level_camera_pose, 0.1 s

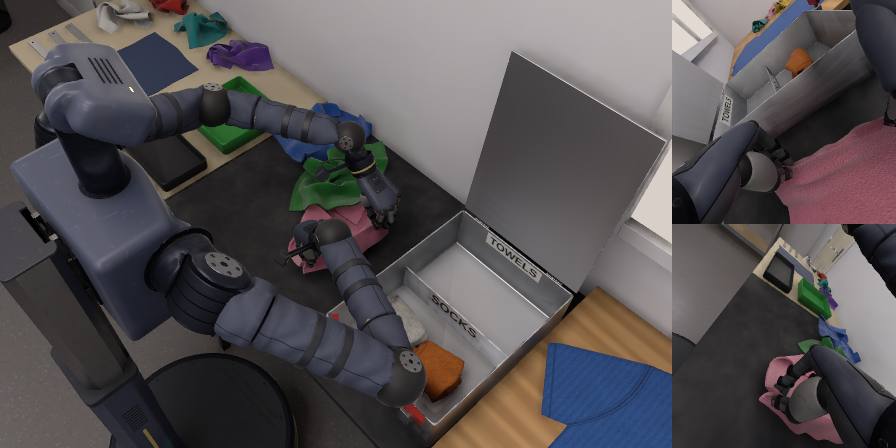R -79 1169 808, 0 100 0, -47 0 88, 1, tips 15 32 125, 21 48 125, 8 49 126, -13 48 122, -28 49 110. L 78 1171 907, 0 100 0, -69 0 72, 0, tips 11 -40 125, 19 -52 126, 4 -56 126, -13 -47 122, -27 -49 109. Base. Camera 2062, -1 79 61, 100 1 0
R480792452500600500453500588001t500500500i500500500m500500500r500500500l500500500 L519793477500600500431500572000t500500500i500500500m500500500r500500500l500500500 B500500500

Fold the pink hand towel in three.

R480784453500600500453500588000t503534485i498482491m497490494 L518784482500600500427500568000t508467484i500517493m501511494r500499500
